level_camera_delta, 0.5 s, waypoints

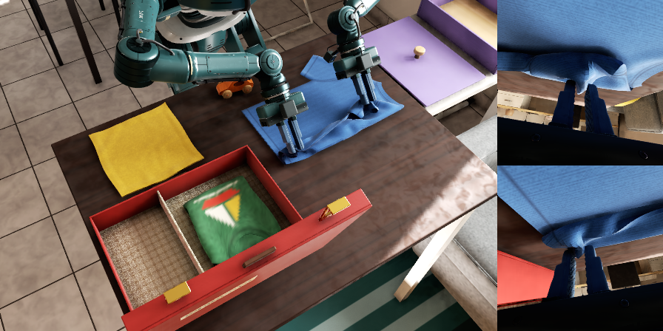R 114 884 702, 35 71 -62, 87 1 50, 13. L 313 878 858, 36 70 -61, 86 0 51, 14. Base. Camera 924, 0 81 59, 100 0 0

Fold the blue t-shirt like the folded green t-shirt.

R481495529502501502508 L479491536503500501507 B500500500
